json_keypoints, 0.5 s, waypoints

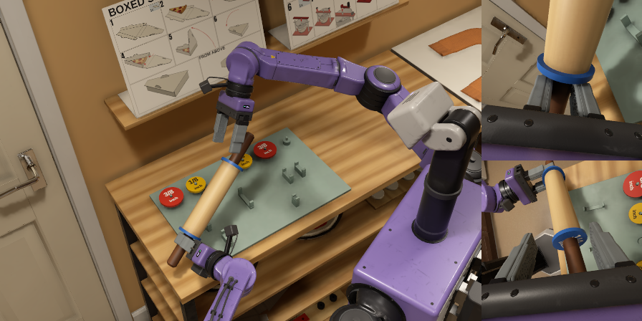R 592 -48 293, -8 55 -83, 90 -32 -31, 72. L 586 154 110, 95 -18 -26, -32 -47 -83, 27. Base. Camera -110 776 1365, 43 -54 -73, -81 -59 -4
{"right": {"points": [602.2, -114.4, 392.5, 550.8, -33.0, 307.3, 633.5, -62.8, 279.0]}, "left": {"points": [472.3, 175.2, 141.8, 578.6, 142.8, 90.9, 593.5, 164.6, 129.6]}, "base": [0.0, 0.0, 0.000]}

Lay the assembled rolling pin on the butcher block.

{"right": {"points": [586.7, -4.8, 375.0, 532.7, 29.2, 263.4, 622.7, 11.5, 252.7]}, "left": {"points": [471.6, 175.6, 142.6, 579.6, 144.7, 96.6, 591.2, 162.4, 126.9]}}
